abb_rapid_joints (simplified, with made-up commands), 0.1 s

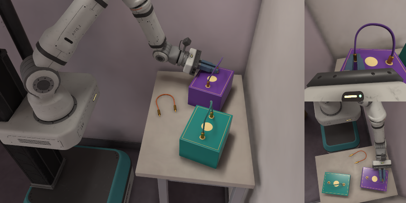R joints -36 44 116 -132 61 -15, 655 248 812, 96 -12 -26, -12 -99 -1, 9. Torso joints 375. Camera 575 -630 1498, -15 69 -71, 99 15 -6
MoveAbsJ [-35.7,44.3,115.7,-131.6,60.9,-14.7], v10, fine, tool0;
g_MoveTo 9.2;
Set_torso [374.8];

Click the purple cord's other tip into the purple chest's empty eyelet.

MoveAbsJ [-35.8,44.7,115.5,-131.2,61.6,-14.6], v20, fine, tool0;
g_MoveTo 19.2;
